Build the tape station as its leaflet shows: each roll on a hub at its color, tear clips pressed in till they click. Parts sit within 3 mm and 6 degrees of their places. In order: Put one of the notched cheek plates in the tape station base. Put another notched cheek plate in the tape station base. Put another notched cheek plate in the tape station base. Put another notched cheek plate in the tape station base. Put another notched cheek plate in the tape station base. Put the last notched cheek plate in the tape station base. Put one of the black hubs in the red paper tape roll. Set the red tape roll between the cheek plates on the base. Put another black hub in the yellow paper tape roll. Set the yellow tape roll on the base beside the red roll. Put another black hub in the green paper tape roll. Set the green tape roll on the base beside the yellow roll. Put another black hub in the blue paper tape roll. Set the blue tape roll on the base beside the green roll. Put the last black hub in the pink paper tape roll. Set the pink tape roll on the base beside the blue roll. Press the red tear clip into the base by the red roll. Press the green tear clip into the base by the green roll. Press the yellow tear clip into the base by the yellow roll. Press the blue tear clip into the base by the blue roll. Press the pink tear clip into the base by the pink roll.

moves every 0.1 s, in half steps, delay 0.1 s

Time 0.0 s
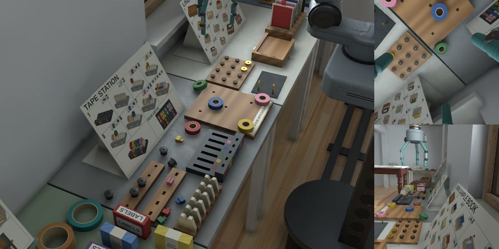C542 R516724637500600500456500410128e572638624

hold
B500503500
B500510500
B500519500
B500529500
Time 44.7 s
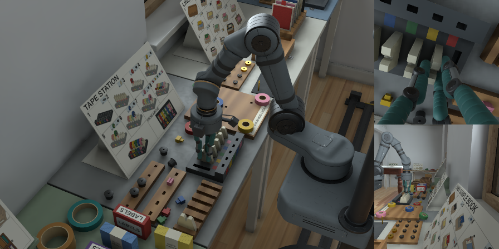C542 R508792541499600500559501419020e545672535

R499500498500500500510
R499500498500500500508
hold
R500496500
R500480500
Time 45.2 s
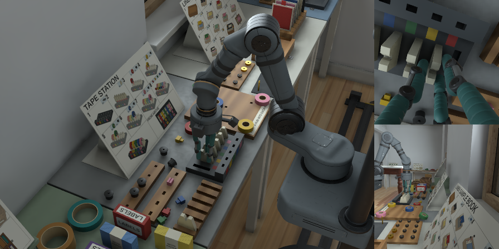C542 R508792541499600500559501419028e545672535

R500462500
R498440494
R495430482
R488452448
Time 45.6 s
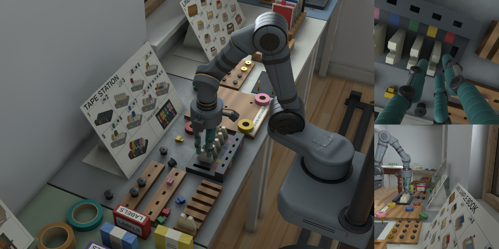C542 R508780539499600500559501419028e554669533

R481482416501502497500
R476498402
R476500399499502498500
R479500400
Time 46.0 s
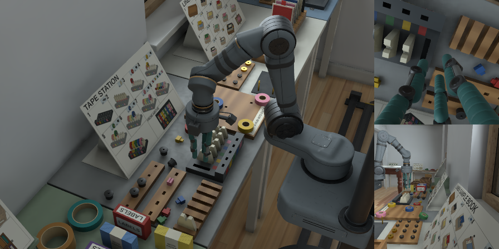C542 R503778519500600501558501419028e551669523

R478500401498502501500
R476500402
R476500402498502501500
R478500401
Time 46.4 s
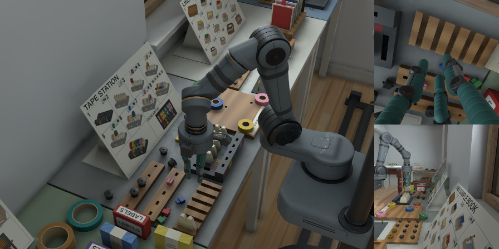C542 R498778497500600501557501418028e544670512

R478500401
R478504406500502500500
R480510412
R485522440
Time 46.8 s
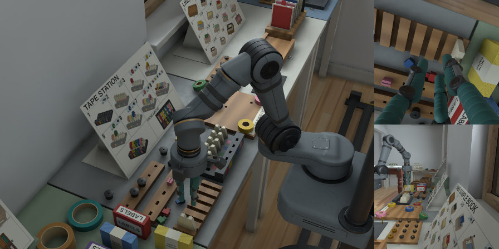C542 R494778478500600501556501417028e537672499

R493532473
R498522494496500501500
hold
hold
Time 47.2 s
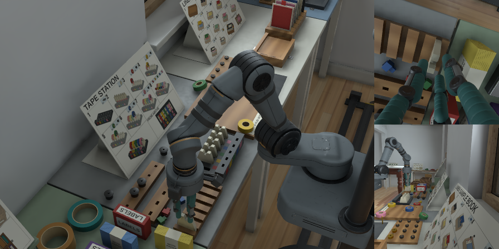C542 R493783472500600500556500417028e534674496

R500500500
R500502500
R500508500
R500514500498502501500
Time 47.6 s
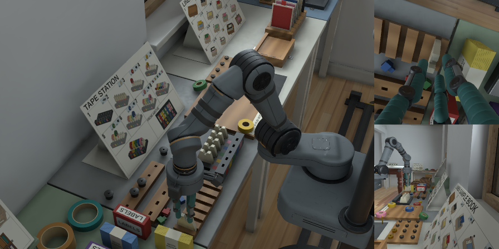C542 R493783472500600500556500417028e533674496

R498522501
R500528500
R500528500
R500522500
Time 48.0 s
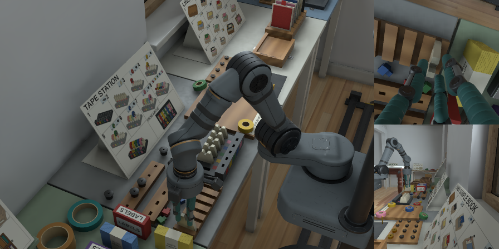C542 R493789472500600499555499416028e530675494

R501514502
R500508500
hold
hold
